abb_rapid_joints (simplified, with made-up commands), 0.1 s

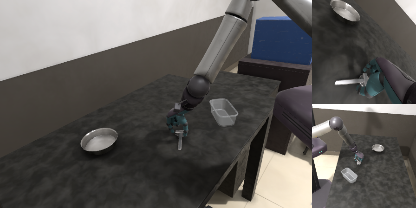R joints -36 61 32 104 65 -29 -71, 303 440 27, -9 -10 -99, 67 73 -14, 31, tips 15 15 124, 15 79 125, 7 44 74, -10 40 66, -22 39 60. Torso joints 718. Camera -364 513 537, 88 1 -48, -4 -99 -9
MoveAbsJ [-36.3,61.1,31.6,103.5,64.9,-29.1,-71.4], v10, fine, tool0;
g_MoveTo 31.2;
Set_thumb [14.8,15.0,124.2];
Set_index [15.1,78.7,125.5];
Set_middle [6.6,43.8,74.2];
Set_ring [-9.7,40.0,66.0];
Set_little [-21.6,38.9,59.5];
Set_torso [717.7];

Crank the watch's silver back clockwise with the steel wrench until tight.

MoveAbsJ [-36.3,62.2,31.5,103.2,63.2,-29.4,-70.2], v50, fine, tool0;
g_MoveTo 31.4;
Set_thumb [14.9,14.7,124.2];
Set_index [15.1,78.6,125.5];
Set_middle [6.6,43.8,73.9];
Set_ring [-9.8,40.1,65.6];
Set_little [-21.4,38.8,59.6];
